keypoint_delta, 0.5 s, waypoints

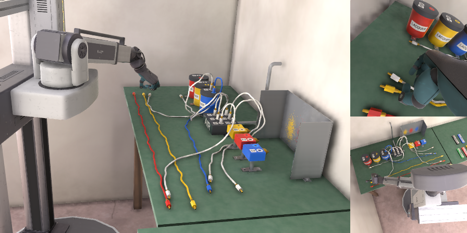R -104 675 1997, -14 96 26, 99 14 3, 8, tips 17 28 105, 18 66 106, 6 36 87, -8 31 78, -19 32 71. Base. Camera 1518, 2 38 93, 100 -5 0

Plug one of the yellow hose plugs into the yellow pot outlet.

R502529518513501504496499500t502509496i502491496m500499497r500499497l501500498 B500500500
